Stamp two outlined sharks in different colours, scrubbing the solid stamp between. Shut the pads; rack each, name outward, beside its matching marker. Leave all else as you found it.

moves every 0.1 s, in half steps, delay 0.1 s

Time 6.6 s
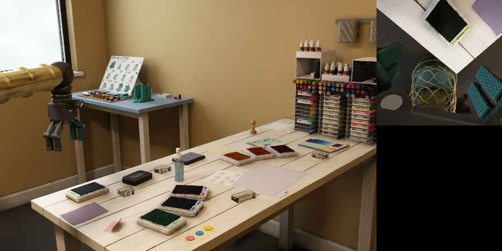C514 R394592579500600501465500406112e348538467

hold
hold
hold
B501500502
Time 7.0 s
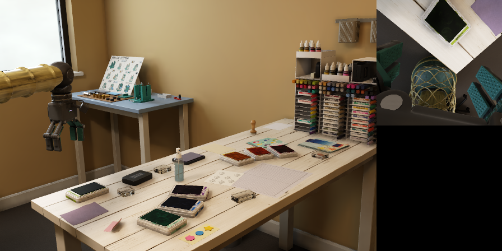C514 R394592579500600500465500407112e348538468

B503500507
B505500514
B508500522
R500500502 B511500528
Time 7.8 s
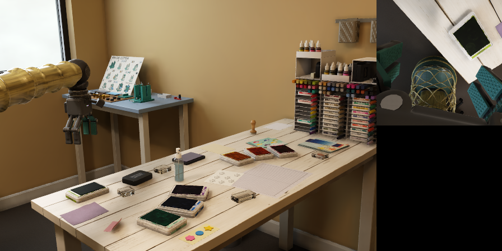C514 R404592599500600500478500402112e371538481

B523501558
B525502564
B527502568
B529502571
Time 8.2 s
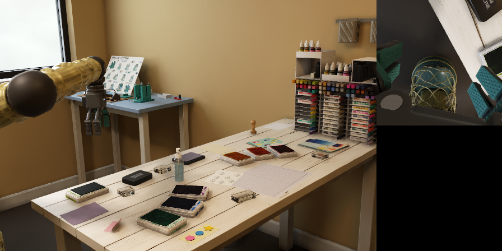C514 R413592627500600500496500400112e400538503

B530502574
R500500502 B531502578
B532503581
B533503583
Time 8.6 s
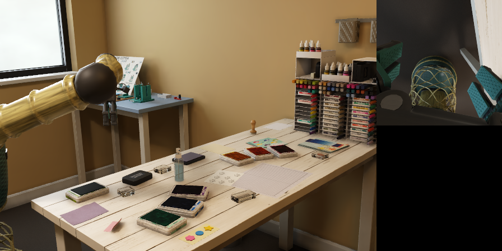C514 R416592669500600500522500402112e439537551

B534503583
B534503584
B534503584
B534503585
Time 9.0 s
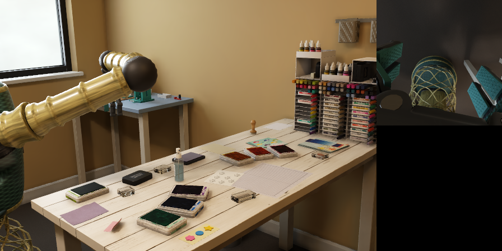C514 R411592705500600500543500410112e456537588

B533503584
R498500501 B533503582
B532503580
B531503578
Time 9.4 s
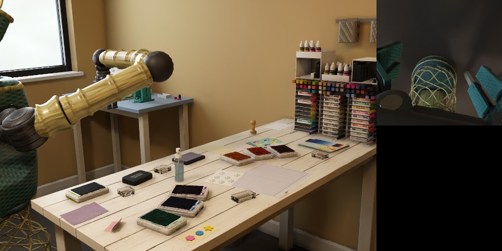C514 R395592742500600500564500423112e468537641

B530503575
B529502571
B527502567
B525502564
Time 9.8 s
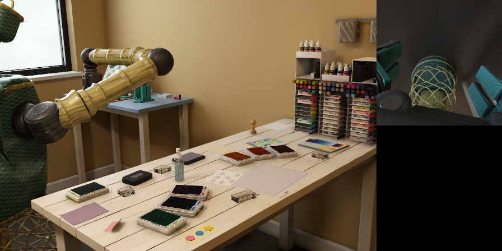C514 R371592775500600500581500441112e465537701

B523502559
R500498498 B522502554
B520502548
B517501542
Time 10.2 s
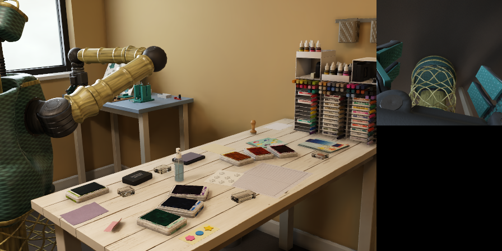C514 R353592791500600500589500454112e458537728

B514501536
R500500498 B511501531
B509501525
B506501518
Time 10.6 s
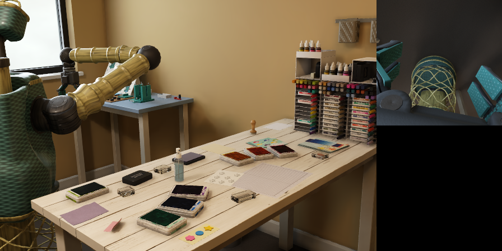C514 R339592800500600500593500463112e450537750

R502498499 B503501510
B502501504
B505501498
B511501490
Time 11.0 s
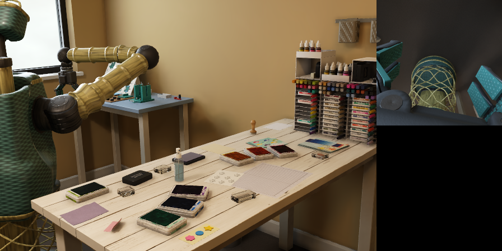C514 R337592802500600500594500465112e448537756

B517501481
B523500472
R502500499 B530500463
B536499456
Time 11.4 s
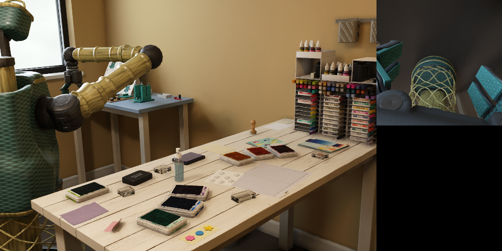C514 R347592810500600500592500460112e455537758

B542498449
B547498443
R502500500 B552497439
B558496434
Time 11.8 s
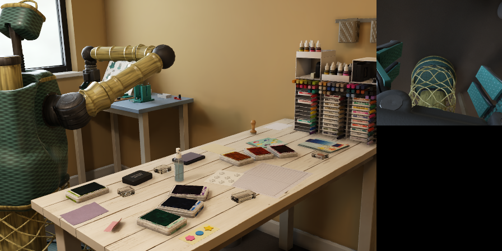C514 R368592821500600500586500449112e467537756

B561495432
B565495429
B568494428
B571494425
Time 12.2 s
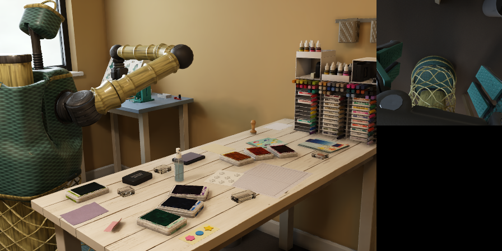C514 R411592834500600500572500431112e495537747

B573493425
B574493425
B575493427
B575494428
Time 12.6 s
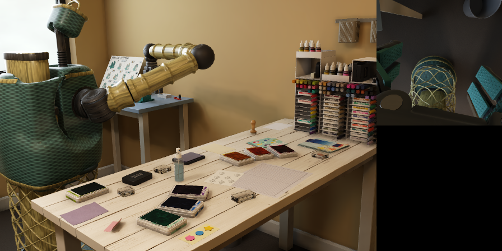C514 R458592836500600500555500416112e519538733

B574494428
B573494428
B572494430
B569494433
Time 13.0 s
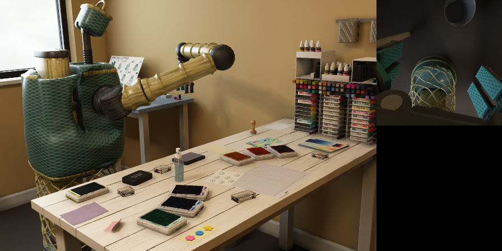C514 R497592831500600500537500407112e535537720

B566495435
B562495440
B559496443
B555496448
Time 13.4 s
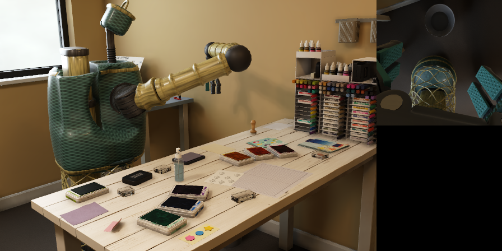C514 R535592818500600500518500402112e550538701

B550497452
B545497458
R498498501 B540498463
R500500502 B533498471
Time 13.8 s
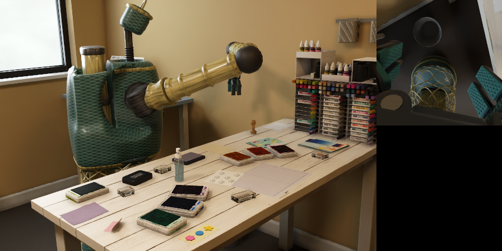C514 R564592801500600500502500400112e561538681

B527498477
B521499483
R499500504 B514499491
B508499495
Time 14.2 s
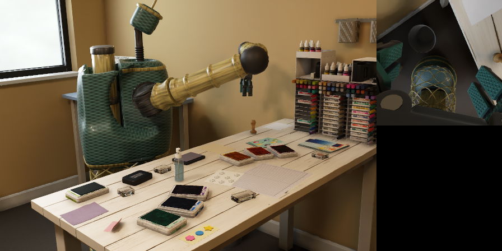C514 R575592795500600500495500400112e564537675

B503499496
R498498500 B500499490
B499499479
R499498498 B499499466
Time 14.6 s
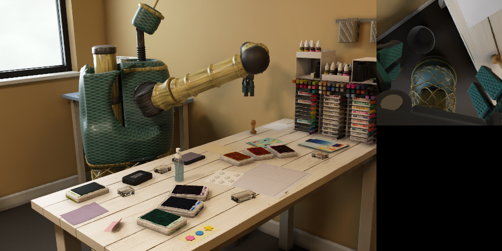C514 R576592791500600500493500400112e563537671

B500499456
R499500498 B500499447
R500500498 B499499441
B499499433
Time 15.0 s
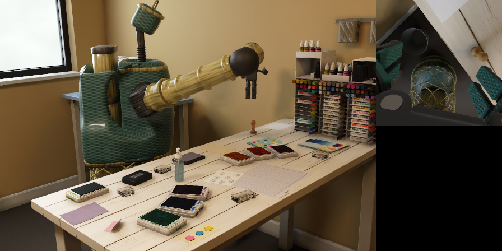C514 R577592768500600500478500402112e546537652

B500499427
R500500498 B500499422
B499499421
B499499420
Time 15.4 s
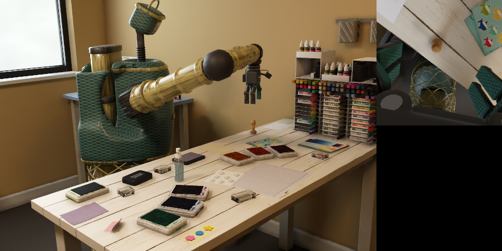C514 R573592738500600500459500409112e524537634

B499499420
B499499422
B499499427
B499499432
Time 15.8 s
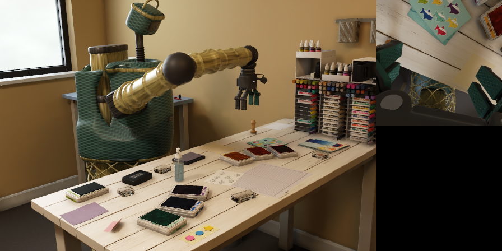C514 R561592705500600500439500421112e488537615

B499498439
R500500502 B498498447
B498498456
R501500504 B499498465
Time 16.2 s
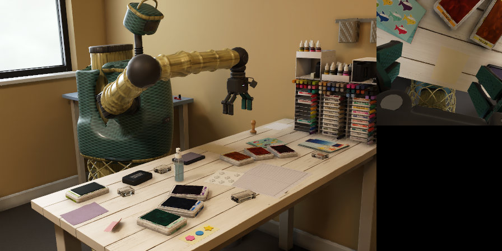C514 R547592683500600500426500432112e458537606

B499498476
R503500503 B499498488
hold
hold
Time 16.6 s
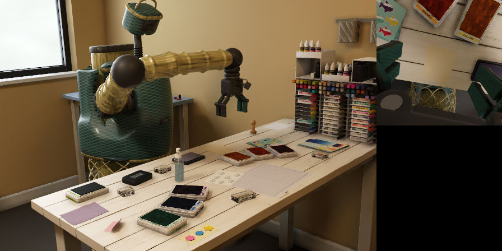C514 R541592677500600500422500437112e445537604

hold
hold
R529506491500500500473 B500500500
R559512479e537510509
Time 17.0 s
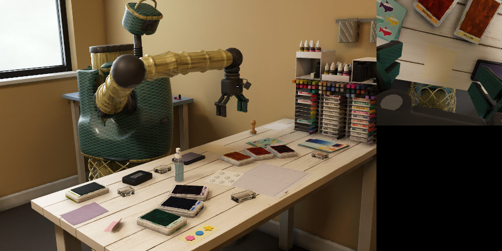C514 R542592677500600500422500437112e445537604

R584518469e552516513
R595518466e560518517
R602518463e565516522
R604522464e566518524
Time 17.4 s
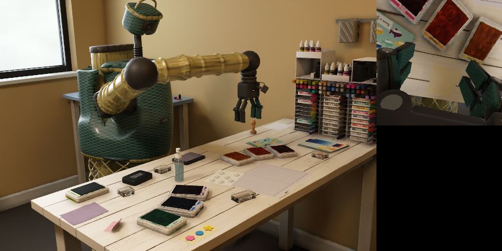C514 R563596669499600501422499437085e459541609

R604520462499502498500e566520526
R604520462e567522529
R602520461e568520533
R602520463e569520537
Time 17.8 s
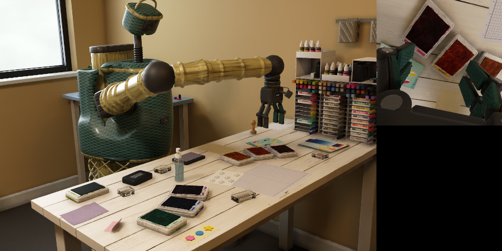C514 R582600662499600501422499438085e470544613

R604520464e570522542
R604520462e573524547
R604520462e574528551
R604520462e576526560
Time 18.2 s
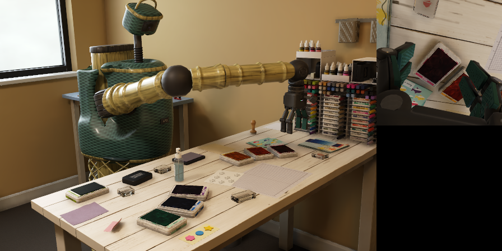C514 R604604654499600501422499438085e486549623

R602520463e578526568
R597518464e579532575
R578514474e564530567
R554510480
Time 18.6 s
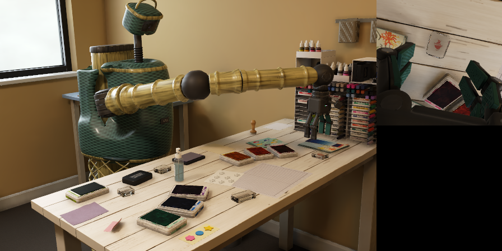C514 R625608646498600501422500438085e504556638

R527504490
hold
hold
R500498500499502498500
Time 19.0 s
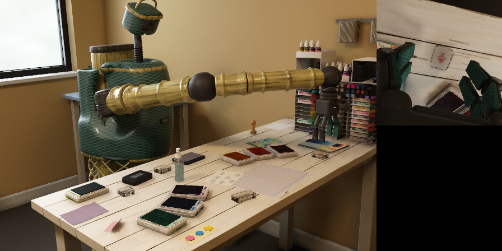C514 R630609644499600501422500438085e510559645

hold
hold
R493516502500500500479
R486536505500502500500
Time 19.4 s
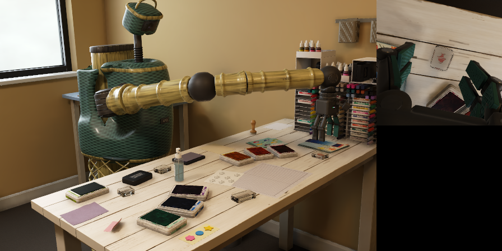C514 R630610644500600500421500438085e510559645

R482550506
R483550504500504500500e484520473
R488542505e488524481
R495538503
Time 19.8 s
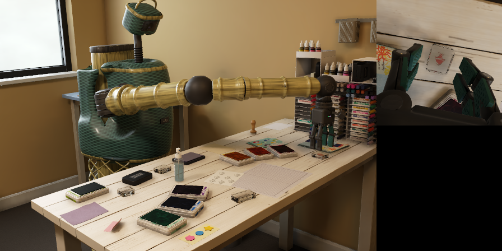C514 R626620645500600500420500440064e507561640

R498532500
R498526501
R500516502
R500510500
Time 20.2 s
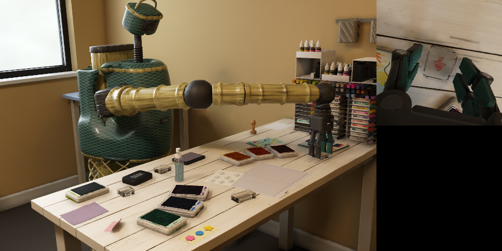C514 R626626646500600500420500440064e506565638

R500504500
hold
R500500502500500500471
hold
